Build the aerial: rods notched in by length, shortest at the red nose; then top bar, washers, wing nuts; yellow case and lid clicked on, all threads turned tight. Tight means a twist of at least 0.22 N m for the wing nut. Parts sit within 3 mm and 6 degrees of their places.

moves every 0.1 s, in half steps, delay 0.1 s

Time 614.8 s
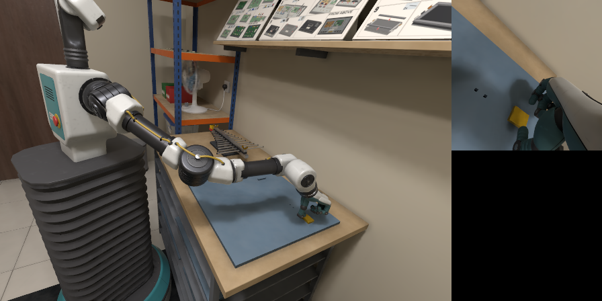C525 R586629395504600492589500545025t517519606i517574608m506543574r490540566l478539560e484578380

hold
hold
hold
R499504499
R500508497500498500500
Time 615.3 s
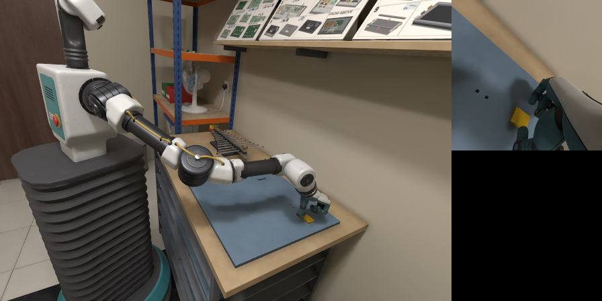C525 R586629396504600492589500545025t517519606i517574608m506543574r490540566l478539560e483578380

R500510497
R497510497
R497512497
R497512497
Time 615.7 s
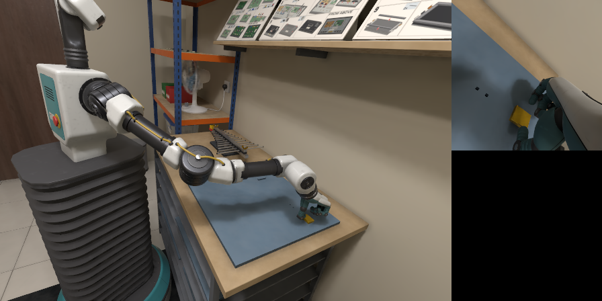C525 R587631395504600493589500546025t517519606i517574608m506543574r490540566l478539560e484578381

R500512500
R499512501
R497512503
R496514502
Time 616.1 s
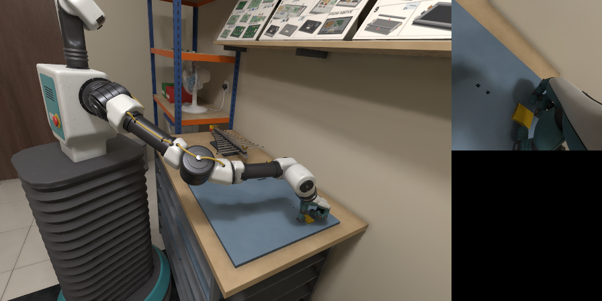C525 R587633395504600493589500546025t517519606i517574608m506543574r490540566l478539560e484579383

R497512500
R497512500
R497500500
hold
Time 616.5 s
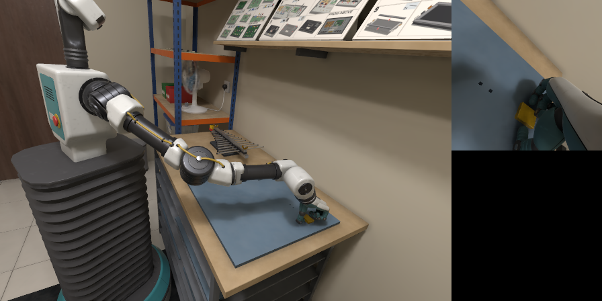C525 R587635395504600493589500546024t517519606i517574607m506543574r490540566l478539560e484580384

hold
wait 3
Rt500504500i500495500
hold
Ri500495500
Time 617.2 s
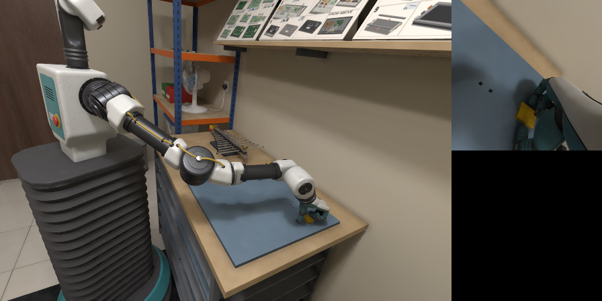C525 R587635395504600492589500546023t517520606i516573608m506543574r490540566l478539560e484580384

R497500500t500502500i500495500
Rt501503500i501495500
Ri501495500
Rt500503500i500498500
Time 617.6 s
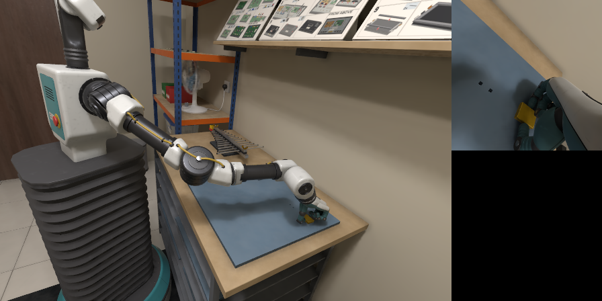C525 R587635395504600492589500546016t517524606i517567608m506543574r490540566l478539560e484580384

Rt500500499
R497502500t500503499i501495498m500500498r500500498l501500498
Rt500507497i501492496m500500497r500500497
Rt501508498i502491496m500500497r500500497l501500497
R497502500t501509497i502490496m500500497r500500497
Ri502489496m500500497r500500497l500500498
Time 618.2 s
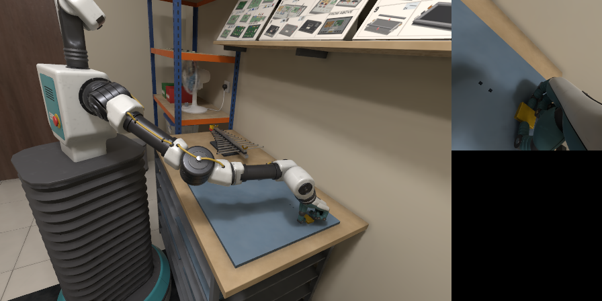C525 R587635395504600492589500546013t517526606i518565608m506543571r490540563l479539557e484580384

Rm500500497r500500497l500500498
Rm500500497r500500497l500500498
hold
Rm500500497r500501497l500501498
